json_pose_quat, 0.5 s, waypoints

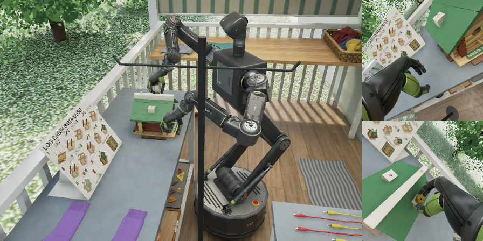R 428 -172 205, -2 1 -100, 93 -36 -2, 31, tips 15 24 124, 23 70 125, 7 70 125, -10 40 66, -22 39 59. L 463 133 131, 3 3 -100, -84 54 -1, 37, tips 15 -21 124, 24 -73 125, 7 -73 125, -10 -40 66, -21 -39 60. Base. Camera 881 1273 942, -32 -79 -53, -92 39 -3
{"right": {"position": [0.428, -0.172, 0.205], "rotation": [0.009, -0.824, -0.567, 0.004], "gripper": 0.031, "thumb": [0.015, 0.024, 0.124], "index": [0.023, 0.070, 0.125], "middle": [0.007, 0.070, 0.125], "ring": [-0.010, 0.040, 0.066], "little": [-0.022, 0.039, 0.059]}, "left": {"position": [0.463, 0.133, 0.131], "rotation": [0.018, -0.477, 0.879, 0.005], "gripper": 0.037, "thumb": [0.015, -0.021, 0.124], "index": [0.024, -0.073, 0.125], "middle": [0.007, -0.073, 0.125], "ring": [-0.010, -0.040, 0.066], "little": [-0.021, -0.039, 0.060]}, "base": [0.000, 0.000, 0.000]}

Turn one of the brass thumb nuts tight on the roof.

{"right": {"position": [0.430, -0.172, 0.207], "rotation": [0.011, -0.481, -0.877, -0.002], "middle": [0.006, 0.070, 0.125], "little": [-0.021, 0.039, 0.059]}, "left": {"rotation": [0.014, -0.475, 0.880, 0.008], "ring": [-0.010, -0.040, 0.065]}}
